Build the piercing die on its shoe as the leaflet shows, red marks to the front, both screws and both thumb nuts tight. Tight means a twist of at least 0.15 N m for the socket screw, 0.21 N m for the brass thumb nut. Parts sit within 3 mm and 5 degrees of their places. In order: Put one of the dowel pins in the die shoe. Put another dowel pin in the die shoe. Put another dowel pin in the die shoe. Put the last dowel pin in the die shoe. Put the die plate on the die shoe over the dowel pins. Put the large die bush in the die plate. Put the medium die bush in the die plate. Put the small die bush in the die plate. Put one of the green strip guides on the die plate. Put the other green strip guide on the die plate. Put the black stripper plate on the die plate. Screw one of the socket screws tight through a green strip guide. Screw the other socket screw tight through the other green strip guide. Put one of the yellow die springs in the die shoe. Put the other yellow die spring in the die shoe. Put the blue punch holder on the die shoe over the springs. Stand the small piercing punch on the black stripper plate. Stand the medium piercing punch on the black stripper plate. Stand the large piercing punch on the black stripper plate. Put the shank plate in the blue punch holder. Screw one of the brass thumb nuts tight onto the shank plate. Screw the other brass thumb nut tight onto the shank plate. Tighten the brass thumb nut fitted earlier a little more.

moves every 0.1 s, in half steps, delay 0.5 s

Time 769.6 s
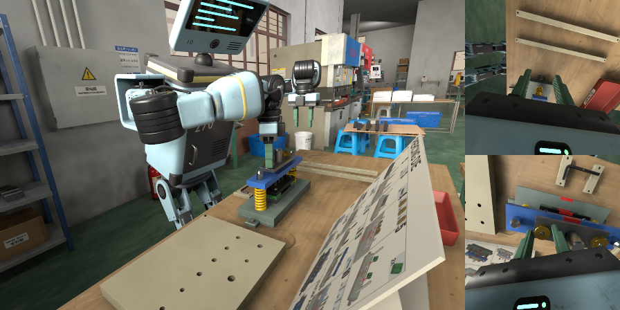C516 R523558415500600500508500600036e459512373 L568543487501600500579500439045e589503559

R500500500500390500500e500494500
R500500498500390500500
R500500500500388500500
R500500500500388502500
R500500500500388502500e500494500
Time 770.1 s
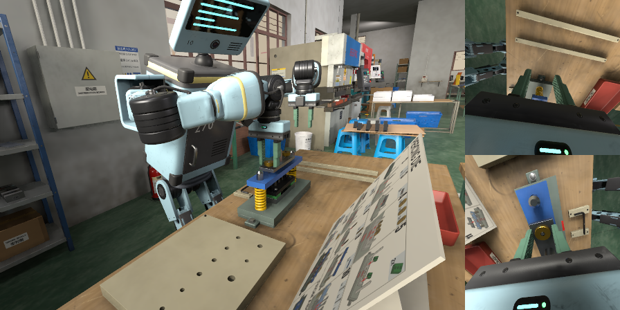C516 R523558415500600501416500554036e459512372 L568543487501600500579500439045e590504559

R500500500500388500500
R500500500500390500500
R500500500502390500500
R500500500502388500500e498496500
R500500500500388500500
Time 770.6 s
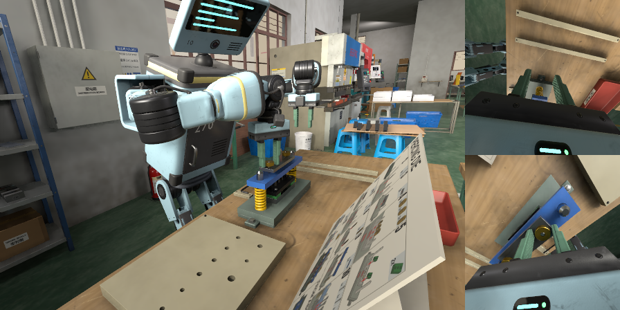C516 R523558415499600501412500453036e459511372 L568543487501600500579500439045e590504559

R500500500500390500500
R500500500500422500500
R500500500500468500500
R500500500
hold
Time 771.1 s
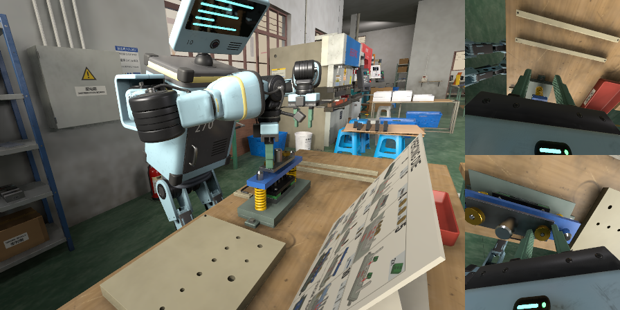C516 R523558415499600501498501400036e459511372 L568543487501600500579500439045e590504559

R500500500500502500464
R500500500500534500500
R500500500500580500500e500496498
R500500498500606500500
R500500500498612500500
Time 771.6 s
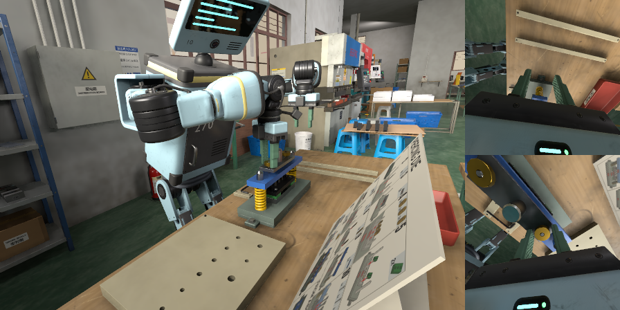C516 R523558415499600501543501410036e459511373 L568543487501600500579500439045e589503559

R500500500498612500500
R500500500498612500500
R500500500498612500500e498496500
R500500500498612500500
R500500500498612500500
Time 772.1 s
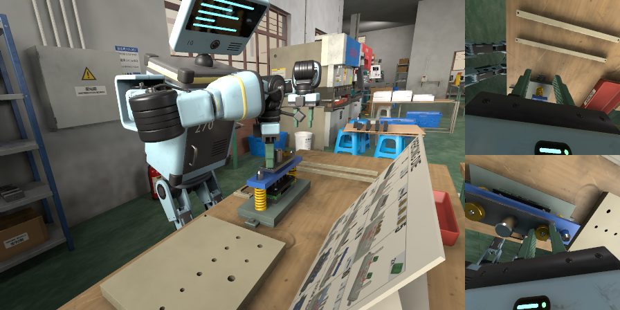C516 R523558415499600501483501401027e459511372 L568543487500600500579500439045e590504559

R502500500498612500500
R502500500498610500500e502496500
R502500500498610500500
R502500500498612500500
R502500500498612500500
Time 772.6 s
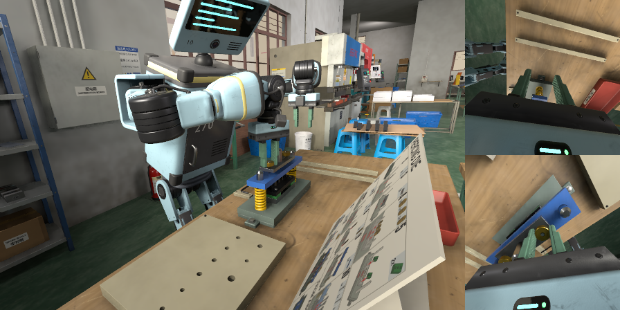C516 R522558415500600501405500467027e459511372 L568543487501600500579500439045e590504559

R502500500498612500500e502498500
R502500500498612500500
R502500500498612500500
R502500500498612500500
R502500498498612500500e502498500
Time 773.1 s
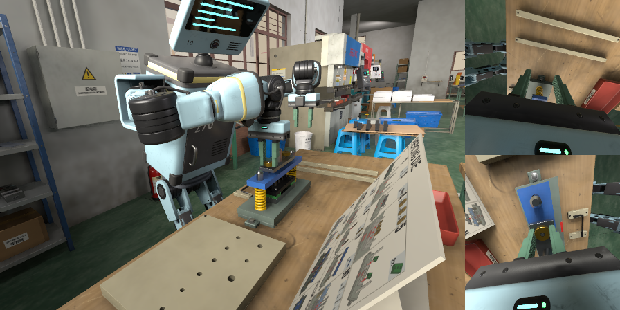C516 R522558415500600501426499567027e459512372 L568543487501600500579500439045e590504559

R502500498498612500500
R502500498498612500500
R502500498498612500500
R502500498498612500500e502496500
R502500498498612500500
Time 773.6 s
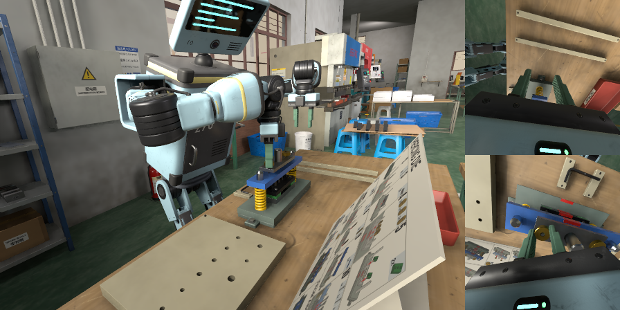C516 R522558415500600501523499597027e459513372 L568543487501600500579500439045e590504559

R502500498498612500500
R502500498498612500500
R500500498498612500500e502498502
R500500498498590500500
R500500498500546500500
